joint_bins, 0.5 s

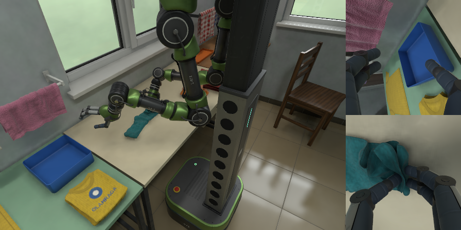R joints -22 -3 95 43 -79 104, 410 0 166, 0 8 -100, 7 -99 -7, 3, tips 0 -10 144, 12 10 146, -12 10 146. L joints 38 -21 136 10 -92 1, 415 435 376, 78 45 -44, -29 -37 -88, 70, tips 0 44 146, 12 -44 147, -12 -43 147. Torso joints 658. Base. Camera -327 809 979, 46 -63 -62, -82 -57 -3

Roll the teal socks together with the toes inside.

127 128 130 126 126 131 0 128 143 119 128 116 122 128 116 121 128 128 128 128 128 128 142 128 128 128 128 128 128 128 128 128 128 128 128 128
